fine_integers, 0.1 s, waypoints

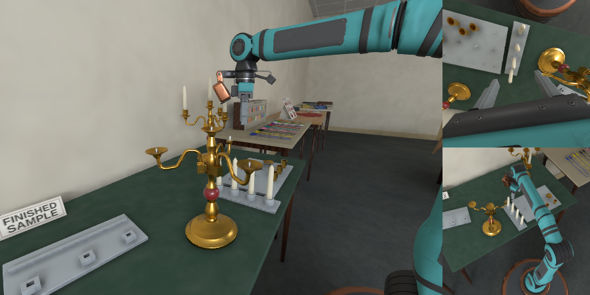R 584 122 309, -1 1 -100, -77 64 1, 75. Base. Camera 67 605 411, 77 -58 -28, -60 -80 1
58442,12225,30895,13319,-28413,-122,7499,0,0,0

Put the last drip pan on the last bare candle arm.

61853,4811,26125,13330,-28434,-59,7499,0,-15,-2
